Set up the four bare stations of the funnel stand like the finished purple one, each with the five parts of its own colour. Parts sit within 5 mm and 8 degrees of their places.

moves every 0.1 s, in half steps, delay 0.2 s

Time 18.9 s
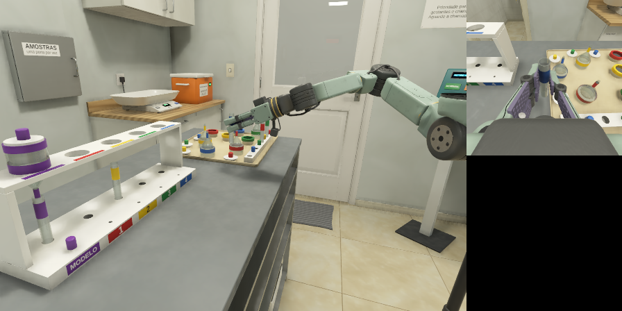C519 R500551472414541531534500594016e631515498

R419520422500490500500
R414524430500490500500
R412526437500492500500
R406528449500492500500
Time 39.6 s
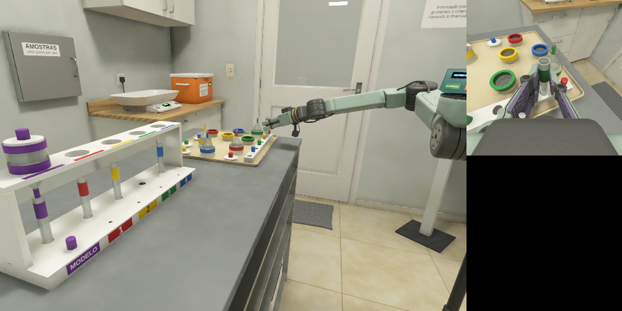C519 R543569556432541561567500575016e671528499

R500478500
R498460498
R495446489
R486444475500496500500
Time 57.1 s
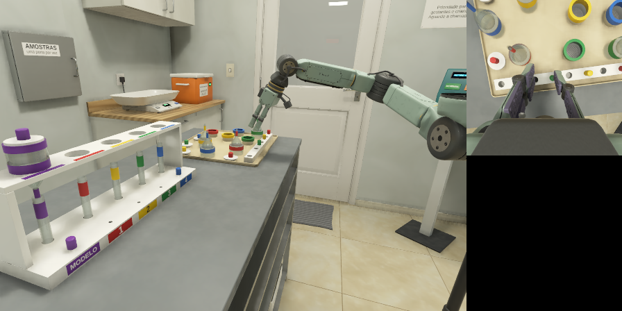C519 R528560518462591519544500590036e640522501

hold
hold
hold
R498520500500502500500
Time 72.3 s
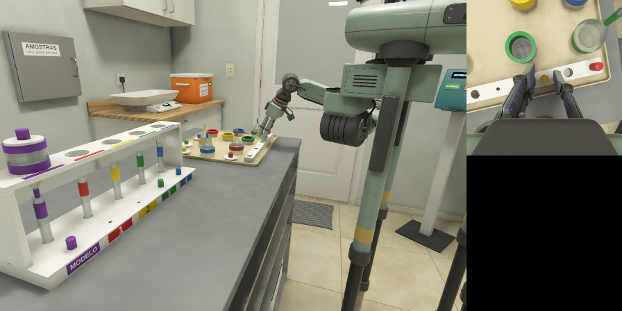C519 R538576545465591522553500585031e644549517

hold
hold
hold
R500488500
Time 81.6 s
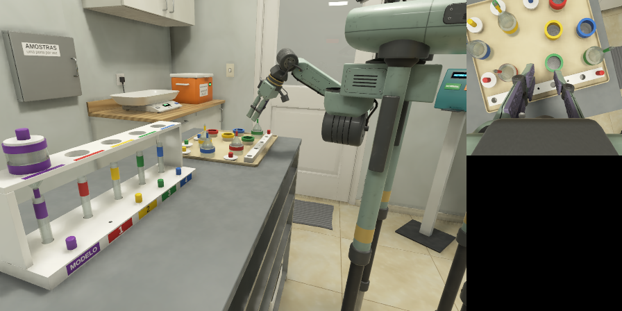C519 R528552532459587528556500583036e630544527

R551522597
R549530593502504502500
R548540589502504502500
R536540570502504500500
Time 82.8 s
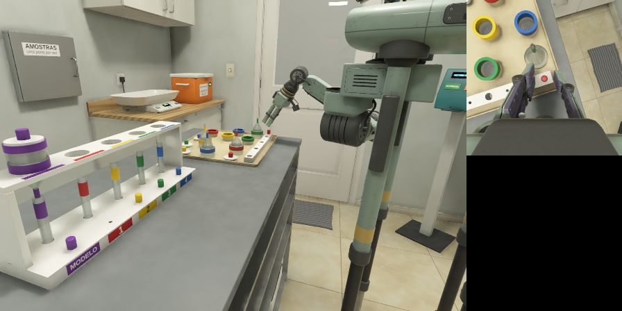C519 R547565568458586531560500580036e642560517

R498550502
R500542500
R500524500
hold
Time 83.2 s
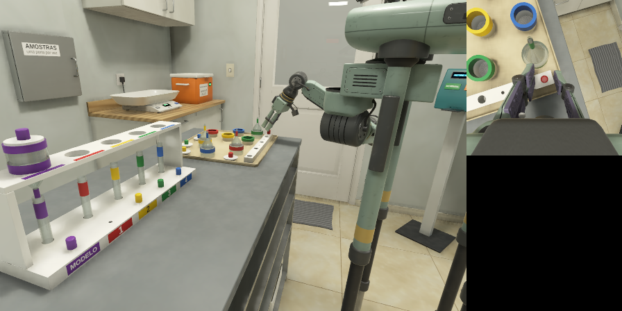C519 R546572569459586531560500580036e642565516

hold
hold
R500500500500500500472
hold
hold
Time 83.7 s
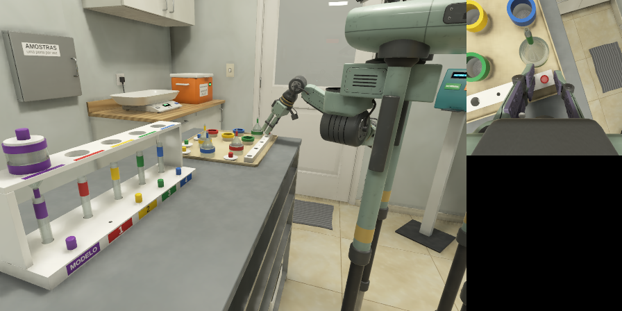C519 R546575569459586531560500580036e642567515

hold
hold
hold
hold
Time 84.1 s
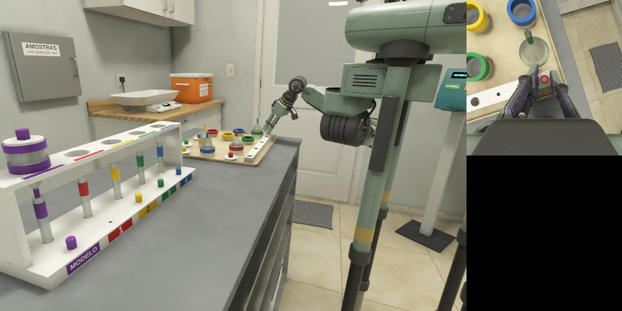C519 R546575569458586531560500580016e642567515

hold
R500496500
R500480500
R500460498
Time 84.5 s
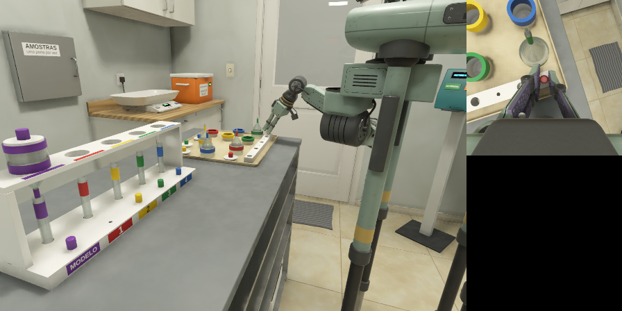C519 R546575569458586531560500580014e642567515

R497446492
R492438483
R478440460
R464444434
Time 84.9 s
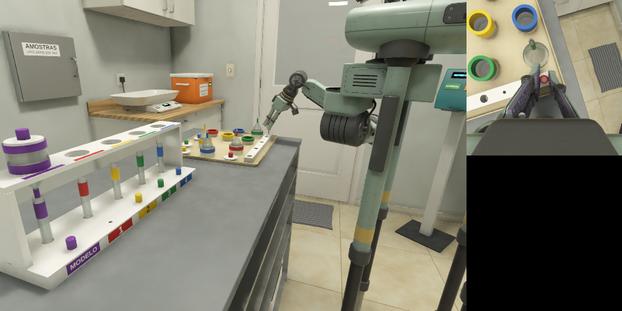C519 R546568568458586531560500580014e642562517

R454454417
R448462409e469460525
R449470407498500500500e465462527
R445476402e461458528
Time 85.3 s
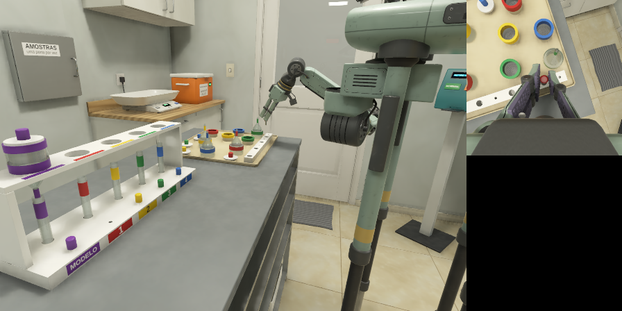C519 R538556554459586531560499580014e637551522

R445480400e453454530
R445484400
R445486402
R447490403
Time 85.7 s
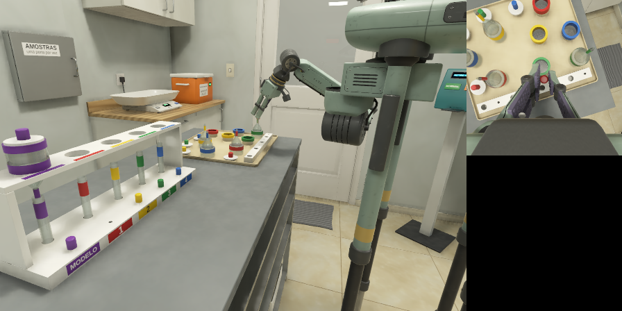C519 R528551536459586531560500580014e631544527

R447492401
R447494403
R445494402500498500500
R445496402500496500500
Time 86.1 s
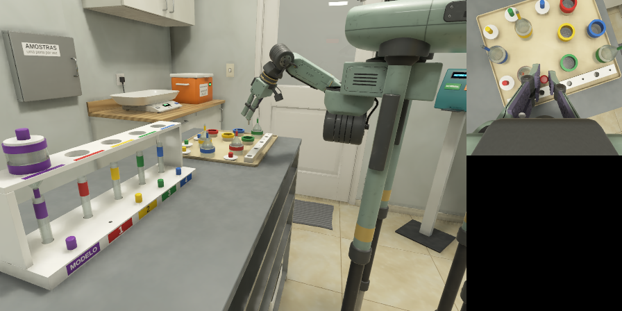C519 R517549515459586531560500580014e617532532

R445496400498492502500
R445498400498488502500
R445500402498486502500
R445500402498486502500
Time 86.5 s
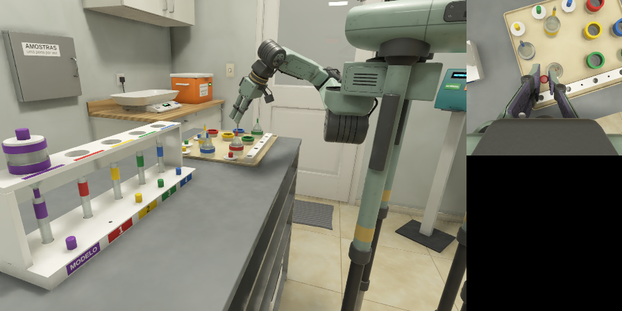C519 R505548494458586530558499581014e596517534

R445502402498484502500e396470476
R447502403500484500500e380494476
R445504402500484500500e376498468
R445506400498486502500e385490459
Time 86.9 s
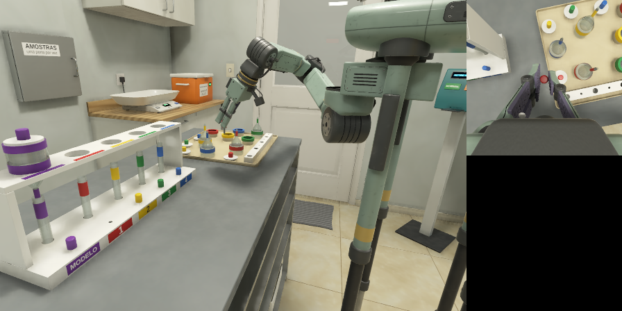C519 R494548474455586526550500587014e575508530

R445506402498486502500e386506455
R445506398498488502500e387506445
R443510400500492502500e398494434
R447508405500496502500e404500429
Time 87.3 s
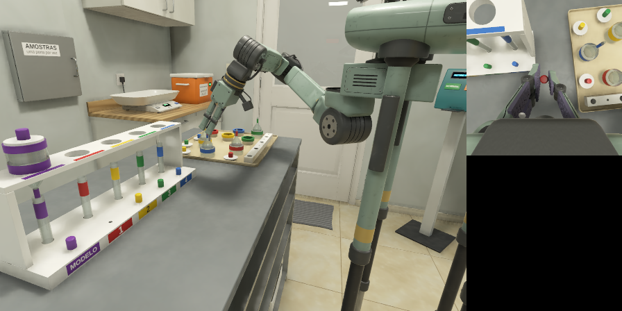C519 R483549453453586520541501591014e549507522

R449510405e403516424
R445514402e409514417
R445514402
R447512401
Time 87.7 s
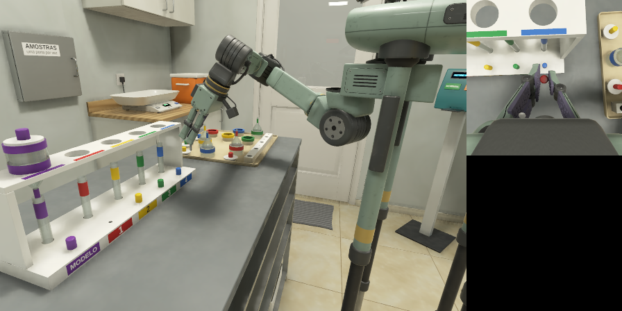C519 R471551432452586518537501593014e527508507

R447514403
R445518404
R445520404
R447520407e459520408
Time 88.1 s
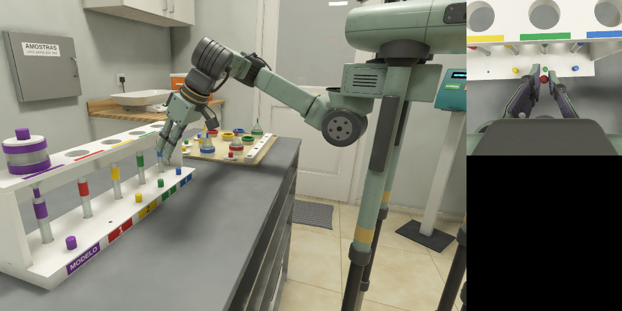C519 R460554411452586519538501593014e513508487

R447524405e463526404
R448528409e471526407
R450532413e477528409
R457536424
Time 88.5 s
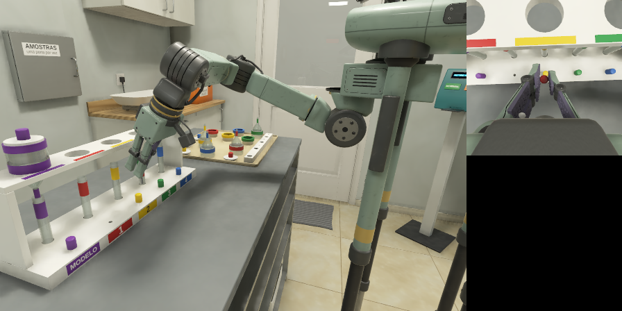C519 R449558391452586519538501593014e504511466

R469540449
R481538472
R489524491
hold
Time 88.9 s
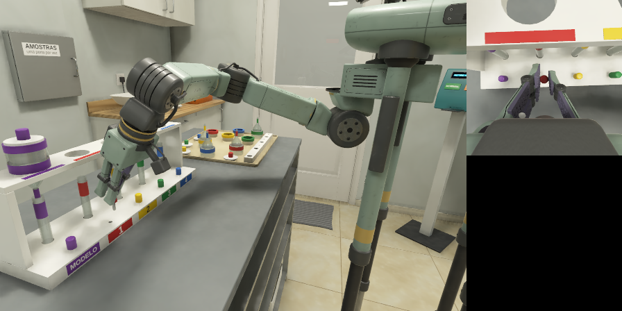C519 R440566375452586519538501593014e500517449

hold
R500500502
hold
R500504502
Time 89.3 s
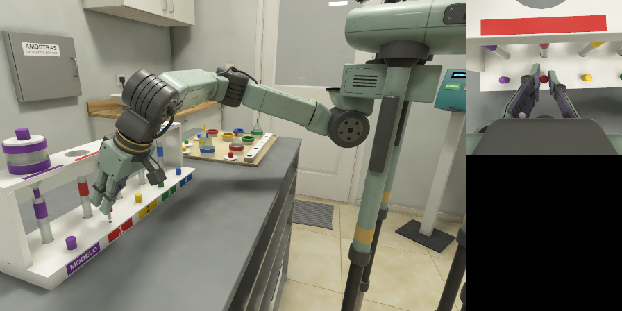C519 R439569374451585518537501593014e499519448

R500508504
R500516502
R500522502
R500524500
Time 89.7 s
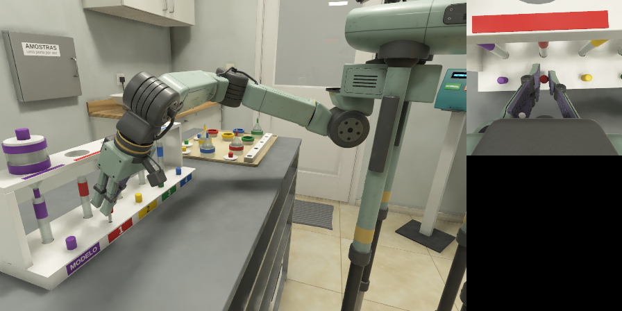C519 R439570374451585518537501593014e499519448

R500522500
R500514500
hold
hold
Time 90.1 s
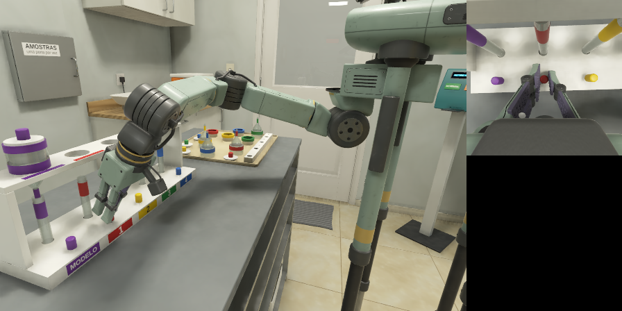C519 R439575374451585518537501593014e498521448

hold
R500500500498500498540
R500500500498500498540
R500500500500500500540
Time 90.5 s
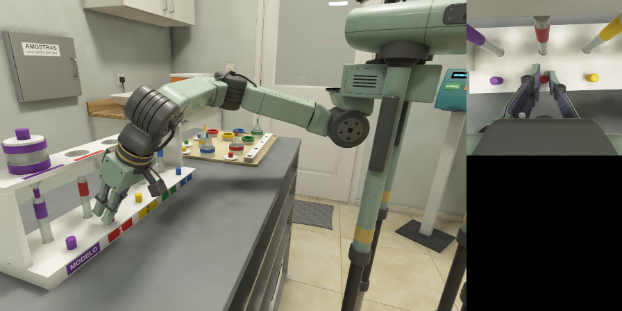C519 R439575374451586518537501593015e498521448

R500500500500500500540
R500500500500500500540
R500500500
hold
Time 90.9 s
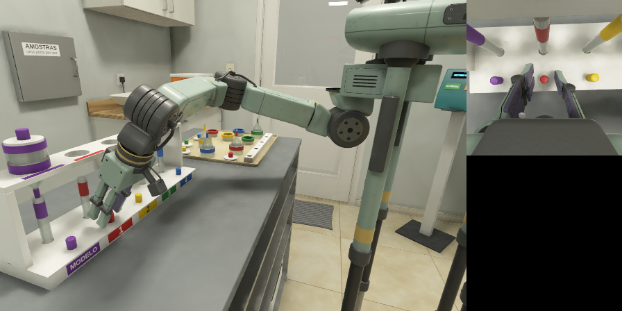C519 R439575374452586518537502593043e498521449

hold
hold
hold
R504486498
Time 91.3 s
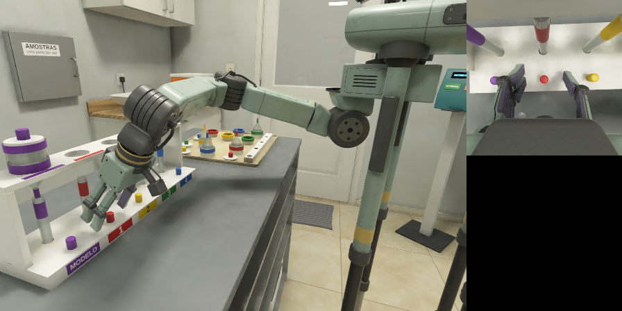C519 R439575374452586518537502593070e498521449

R515464495498500496500
R528440499495504487500
R537426508490508477500
R544426526487510469500
R550436549485512464500
